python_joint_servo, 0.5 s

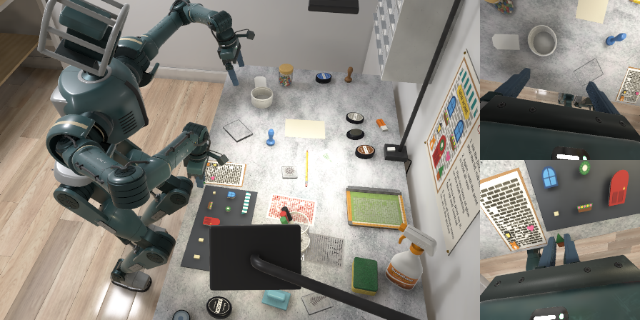R joints 112 38 -113 121 101 -74 -103, 368 -127 61, 0 -1 -100, 2 -100 1, 17. L joints 110 72 -88 119 -86 95 47, 414 312 183, 27 0 -96, 0 -100 0, 110. Torso joints 264. Base. Camera 663 -948 1086, -13 67 -73, 98 18 -2
right.servo_j([1.962, 0.658, -1.971, 2.109, 1.767, -1.298, -1.799])
right.gripper.move(0.017)
left.servo_j([1.921, 1.259, -1.533, 2.082, -1.496, 1.659, 0.829])
left.gripper.move(0.110)
torso.move(0.264)
base.move(0.000, 0.000, 0.000)

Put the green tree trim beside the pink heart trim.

right.servo_j([1.935, 0.452, -1.924, 2.051, 1.787, -1.270, -1.662])
right.gripper.move(0.012)
left.servo_j([1.923, 1.258, -1.532, 2.082, -1.494, 1.660, 0.829])
